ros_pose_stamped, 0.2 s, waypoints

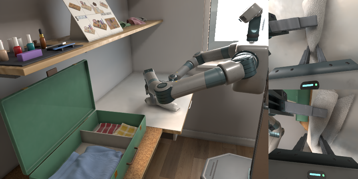R 564 110 54, -10 93 -35, 5 -35 -93, 55. L 661 105 44, 4 -34 -94, -12 93 -34, 25. Base. Camera 38 1424 738, 48 -79 -38, -87 -49 -7
right_pose: {position: {x: 0.5638, y: 0.1100, z: 0.0540}, orientation: {x: -0.822, y: -0.049, z: 0.030, w: 0.567}}
right_gripper: {position: 0.0547}
left_pose: {position: {x: 0.6609, y: 0.1052, z: 0.0442}, orientation: {x: -0.061, y: 0.983, z: -0.173, w: 0.011}}
left_gripper: {position: 0.0249}
base: {forward: 0.0000, left: 0.0000, turn_left: 0.000}

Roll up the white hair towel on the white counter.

right_pose: {position: {x: 0.5646, y: 0.0972, z: 0.0590}, orientation: {x: -0.824, y: -0.051, z: 0.034, w: 0.563}}
right_gripper: {position: 0.0578}
left_pose: {position: {x: 0.6607, y: 0.1051, z: 0.0441}, orientation: {x: -0.061, y: 0.983, z: -0.173, w: 0.011}}
left_gripper: {position: 0.0247}
base: {forward: -0.0001, left: -0.0001, turn_left: 0.000}
